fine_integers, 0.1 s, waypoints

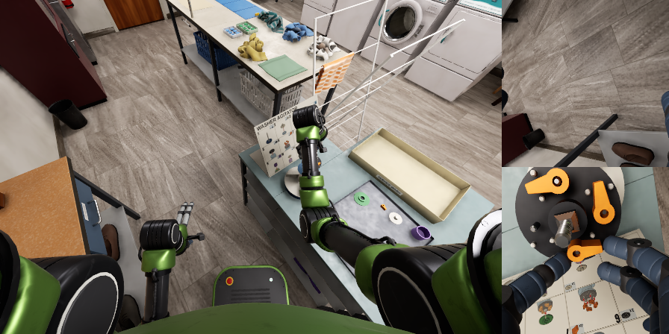R 596 -262 242, -1 3 -100, -30 95 3, 24, tips 0 -21 145, 12 23 147, -12 17 145. L 316 225 193, 64 -1 -77, -77 1 -64, 126, tips 0 75 145, 12 -74 147, -12 -74 147. Base. Camera 102 -2 915, 54 -2 -84, -3 -100 0
59582,-26180,24227,4826,-30955,-469,2364,0,-2066,14546,1152,2319,14694,-1152,1696,14495,31630,22451,19272,-18105,18313,-6599,12610,0,7517,14544,1152,-7409,14653,-1151,-7409,14653,0,0,0

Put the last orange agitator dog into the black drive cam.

59580,-26188,24260,4809,-30962,-312,2759,0,-2280,14550,1151,2219,14694,-1152,2204,14659,31636,22437,19216,-18055,18294,-6610,12610,0,7519,14542,1151,-7410,14652,-1151,-7410,14652,58,27,4
